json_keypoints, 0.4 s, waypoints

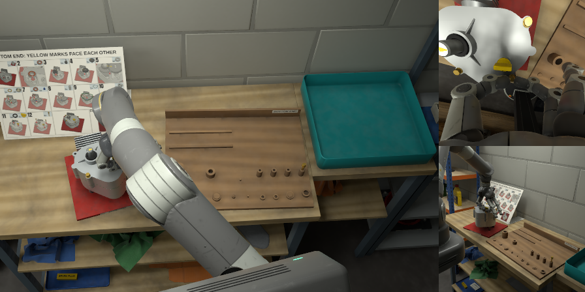R 621 293 170, 0 0 -100, 14 -99 0, 6, tips 0 -15 158, 30 105 171, 0 14 160, -30 107 170. Base. Camera -160 240 1441, 52 -15 -84, -21 -98 4
{"arm": {"points": [620.4, 292.9, 289.7, 618.8, 306.0, 169.8, 622.6, 280.4, 169.7], "thumb": [0.0, -15.3, 158.1], "index": [30.3, 105.4, 170.8], "middle": [0.0, 13.8, 160.4], "ring": [-30.3, 107.0, 170.3]}, "base": [0.0, 0.0, 0.000]}

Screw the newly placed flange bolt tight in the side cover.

{"arm": {"points": [621.5, 293.5, 289.1, 608.3, 302.9, 169.1, 635.0, 284.5, 169.1], "thumb": [0.0, -18.2, 158.2], "index": [30.3, 110.8, 167.2], "middle": [0.0, 16.3, 160.4], "ring": [-30.3, 111.9, 166.7]}}
